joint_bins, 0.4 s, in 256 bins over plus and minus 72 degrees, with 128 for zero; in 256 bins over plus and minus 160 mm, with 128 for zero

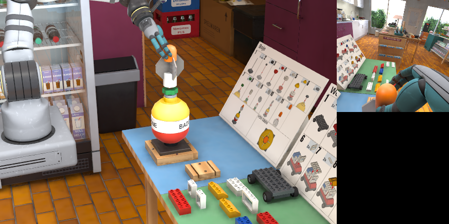R joints 93 -38 90 101 -11 66 130, 478 -18 336, 52 -23 -82, -40 -92 1, 43, tips 13 8 105, 18 64 106, 3 63 105. Torso joints 517. Base. Camera -53 -1454 805, 32 86 -40, 94 -35 -1

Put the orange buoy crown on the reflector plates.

112 131 114 129 125 137 126 239 128 121 128 128 137 128 128 138 128 128 128 128 128
